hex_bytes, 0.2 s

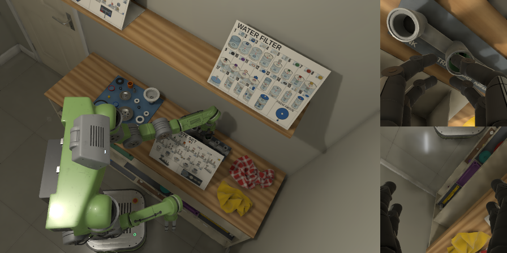R 73 1564 289, 0 100 0, -8 0 100, 126, tips 18 -74 147, 18 74 147, -18 74 147, -18 -74 147. L 290 1647 826, -1 100 1, 100 1 1, 18, tips 18 17 146, 18 -17 147, -18 -17 147, -18 17 147. Base. Camera 1775, 10 88 46, 99 -12 0

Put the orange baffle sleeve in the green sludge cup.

8008008008008008000008008008008008008008008008008008008008CA7127CD7FF7F6589DB3800800800800800800800800800800800800800800800
